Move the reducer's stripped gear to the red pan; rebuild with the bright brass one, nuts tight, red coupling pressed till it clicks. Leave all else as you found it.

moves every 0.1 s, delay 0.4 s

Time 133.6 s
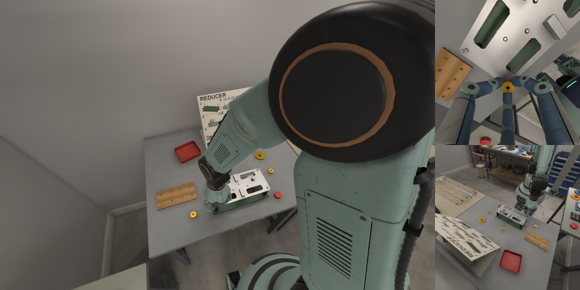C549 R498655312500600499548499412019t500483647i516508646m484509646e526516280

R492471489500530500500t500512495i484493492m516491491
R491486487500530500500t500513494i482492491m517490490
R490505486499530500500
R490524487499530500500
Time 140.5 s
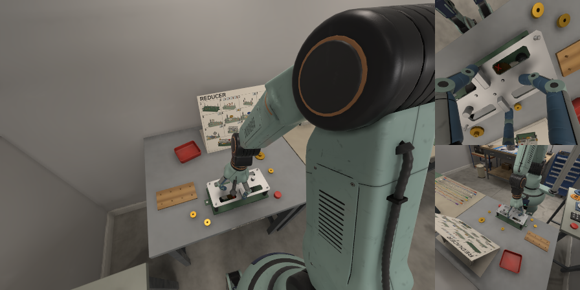C549 R514656329490599496427496568091t500437647i526516644m445536646e535519290

hold
R500498500
Rm526474498
R499497500
R499496501
R500495500m525473498
R500495500
R499495500
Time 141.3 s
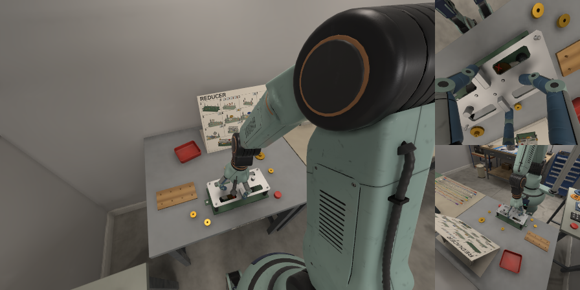C549 R514656329490599496427496568091t500437647i526516644m445536646e535519290

R499494500
R500492500
R500490500
R499488500
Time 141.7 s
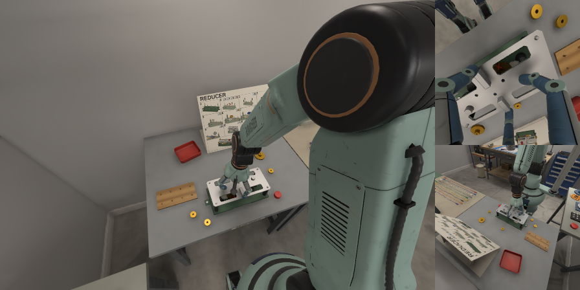C549 R514654329490599496427496568091t500437647i526516644m445536646e535518289

R499488500
R498488499
R497489499
R497493499m526473497
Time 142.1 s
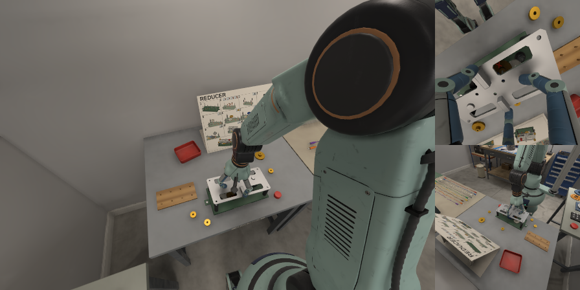C549 R514651329490599496427496568091t500436647i526516644m444535646e536517286

hold
hold
hold
R500497500
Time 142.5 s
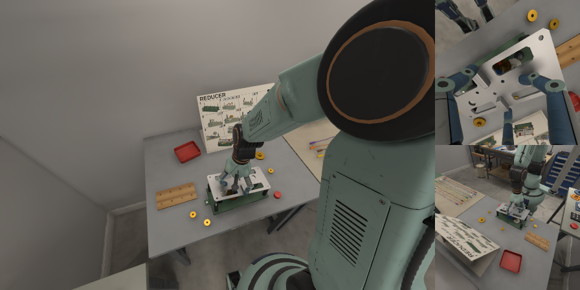C549 R514647329490599496427495568091t500436647i526515644m443534646e537515283

R501495500m523471498
R501495500
hold
R500498500500500499500
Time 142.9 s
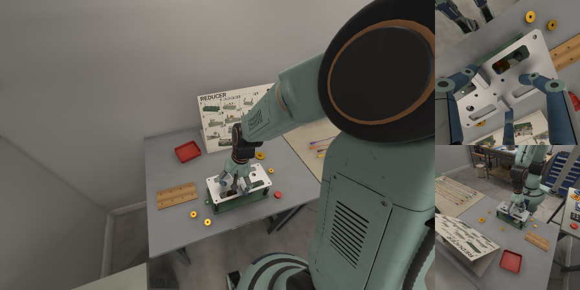C549 R514647329490599496427496568090t500436647i526515644m446536646e538515282

hold
hold
R508496504500494500500
R517493509501487499500
